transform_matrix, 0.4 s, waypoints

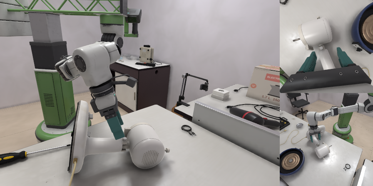R 509 -599 153, 34 1 -94, 25 -96 8, 68. Camera 614 -1026 442, -9 93 -36, 99 11 4
matrix: 0.909 0.249 0.335 0.509 0.262 -0.965 0.007 -0.599 0.325 0.082 -0.942 0.153; gripper: 0.068

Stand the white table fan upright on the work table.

matrix: 0.907 0.369 0.203 0.499 0.361 -0.929 0.079 -0.591 0.218 0.002 -0.976 0.136
